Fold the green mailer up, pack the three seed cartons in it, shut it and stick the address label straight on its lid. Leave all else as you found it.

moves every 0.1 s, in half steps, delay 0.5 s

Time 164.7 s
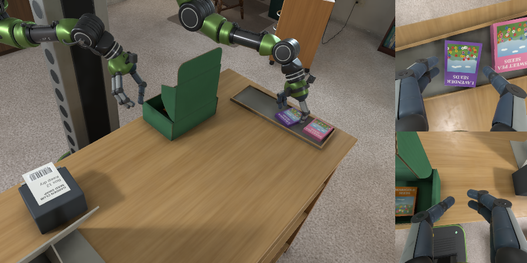C543 R462654443537573443432480429023t500479645i512519646m488520646e346622485 L598679471518598511549500413083t500550645i512450646m488451647e506618527

hold
L497506503t500495500i500505500m500505500
L497504503499500499500t500488500i500513500m500513500
L497500503t500488500
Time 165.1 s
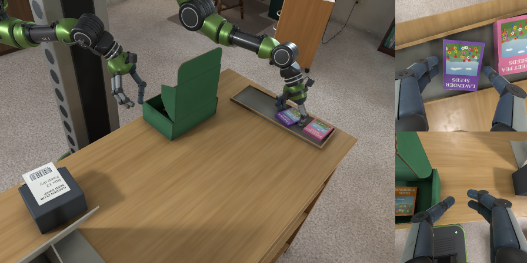C543 R462654443537573443432480429023t500479645i512519646m488520646e346622485 L598681471518598511549501413083t500550645i512450646m488450646e507617527

Lt500494500i500506500m500513501
Lm500501501
Lt500492499i500508500m500501501
L499498501t500486498i500512499m500505500
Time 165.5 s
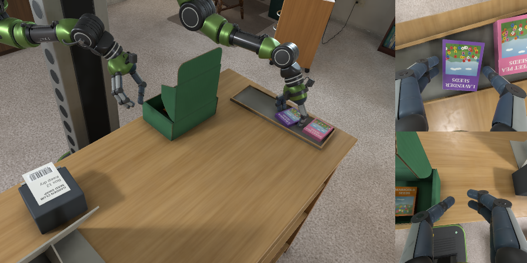C543 R462654443537573443432480429023t500479645i512519646m488520646e347622485 L598681471518598511549501413076t500546645i512455646m488451646e507617527

L499488501t500485498i500514499m500508500
L497476503t500485498i500517498m500510499
L499454501m500510499
L490438501499502499500i500517498
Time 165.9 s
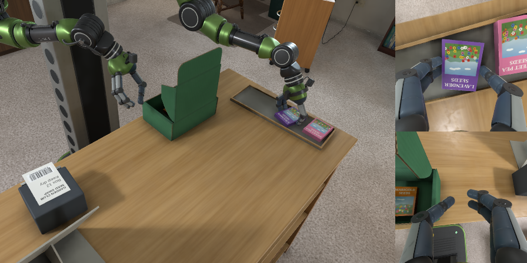C543 R462654443537573443432480429023t500479645i512519646m488520646e347622485 L598681471518598511549501413067t500542646i512458646m488457646e507618527

L453428500500512497500
L408428502502522493500
L375426513504530493500
L362422528506532492500
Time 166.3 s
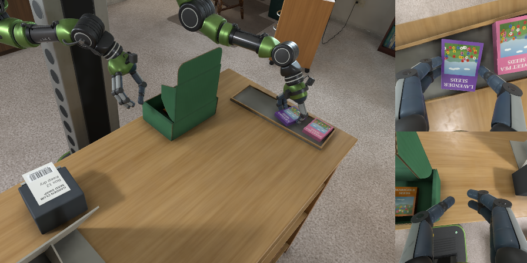C543 R462654443537573443432480429023t500479645i512519646m488520646e346622485 L598679471518598511549500413064t500539645i512458647m488458646e506618527

L367414548507532493500
L375410566510530493500
L389406580513528496500
L397402589514526498500
